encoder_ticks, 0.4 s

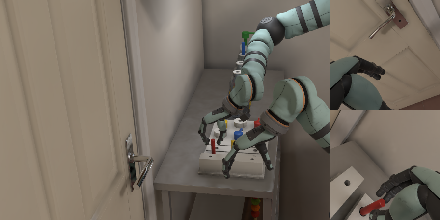R joints 69 28 -80 85 59 -93 124, 539 -56 70, 5 -1 -100, 97 -25 5, 20, tips 12 23 104, 21 56 106, 5 55 105. L joints 27 27 2 115 66 -127 64, 490 293 190, 0 1 -100, -100 -9 0, 81, tips 13 10 103, 18 -89 104, 3 -89 105. Torso joints 339. Base. Camera 649 1265 828, 2 -90 -44, -100 2 -7
2831,2368,1136,3020,2715,992,3459,20,12,23,104,21,56,106,5,55,105,2358,2357,2068,3352,2793,607,2780,81,13,10,103,18,-89,104,3,-89,105,339,0,0,2048

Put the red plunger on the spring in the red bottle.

2831,2369,1136,3020,2715,992,3459,4,12,30,104,20,45,106,5,47,105,2358,2357,2068,3352,2793,607,2780,81,13,10,103,18,-89,104,3,-89,105,339,0,0,2048
